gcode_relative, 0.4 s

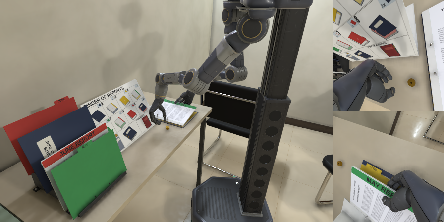R 380 -314 53, 75 56 -34, -1 -51 -86, 12, tips 16 35 124, 22 64 124, 4 59 125, -13 57 121, -27 58 109. L 448 -30 78, -46 14 -88, -88 -22 42, 20, tips 15 -29 124, 21 -64 126, 4 -64 125, -12 -65 122, -28 -67 109. Base. Camera 302 1101 739, 9 -88 -47, -100 -10 -1

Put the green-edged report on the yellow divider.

T1 G91 G1 X-0.8 Y-2.1 Z-2.2 A-1.2 B0.5 C0.0 S10.3
T1 M100 (index) 0.0 -1.1 -0.5
T2 G91 G1 X0.0 Y0.0 Z0.0 A0.0 B0.0 C0.0 S19.4
